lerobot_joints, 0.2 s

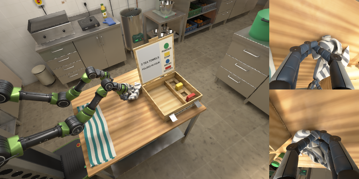R joints -13 51 68 -20 -73 -155, 806 -99 101, 16 -1 -99, -96 24 -16, 0, tips 0 -6 145, 12 6 147, -12 2 146. L joints -11 42 85 -12 -79 -165, 755 115 101, 16 -1 -99, 98 11 16, 0, tips 0 5 145, 12 1 145, -12 -6 147. Torso joints 497. Base. Camera 609 -722 952, 26 59 -76, 85 -52 -11
{"right_j1.pos": -12.9, "right_j2.pos": 50.7, "right_j3.pos": 68.0, "right_j4.pos": -20.0, "right_j5.pos": -73.1, "right_j6.pos": -154.5, "right_grip.pos": 0, "right_thumb_x.pos": 0.0, "right_thumb_y.pos": -6.1, "right_thumb_z.pos": 144.8, "right_index_x.pos": 11.5, "right_index_y.pos": 6.1, "right_index_z.pos": 147.0, "right_middle_x.pos": -11.5, "right_middle_y.pos": 1.9, "right_middle_z.pos": 145.5, "left_j1.pos": -11.0, "left_j2.pos": 42.2, "left_j3.pos": 85.0, "left_j4.pos": -11.8, "left_j5.pos": -79.0, "left_j6.pos": -165.3, "left_grip.pos": 0, "left_thumb_x.pos": 0.0, "left_thumb_y.pos": 5.4, "left_thumb_z.pos": 144.9, "left_index_x.pos": 11.5, "left_index_y.pos": 1.0, "left_index_z.pos": 145.0, "left_middle_x.pos": -11.5, "left_middle_y.pos": -6.0, "left_middle_z.pos": 147.0, "t1.pos": 497.0, "forward.pos": 0.0, "left.pos": 0.0, "turn_left.pos": 0.0}

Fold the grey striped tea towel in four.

{"right_j1.pos": -11.7, "right_j2.pos": 45.3, "right_j3.pos": 84.1, "right_j4.pos": -20.0, "right_j5.pos": -77.0, "right_j6.pos": -158.3, "right_grip.pos": 0, "right_thumb_x.pos": 0.0, "right_thumb_y.pos": 13.5, "right_thumb_z.pos": 134.0, "right_index_x.pos": 11.5, "right_index_y.pos": -11.8, "right_index_z.pos": 138.1, "right_middle_x.pos": -11.5, "right_middle_y.pos": -12.1, "right_middle_z.pos": 138.3, "left_j1.pos": -12.0, "left_j2.pos": 40.0, "left_j3.pos": 95.0, "left_j4.pos": -13.1, "left_j5.pos": -80.8, "left_j6.pos": -165.5, "left_grip.pos": 0, "left_thumb_x.pos": 0.0, "left_thumb_y.pos": -15.2, "left_thumb_z.pos": 133.1, "left_index_x.pos": 11.5, "left_index_y.pos": 13.1, "left_index_z.pos": 137.6, "left_middle_x.pos": -11.5, "left_middle_y.pos": 11.9, "left_middle_z.pos": 138.5, "t1.pos": 497.0, "forward.pos": 0.0, "left.pos": 0.0, "turn_left.pos": 0.0}
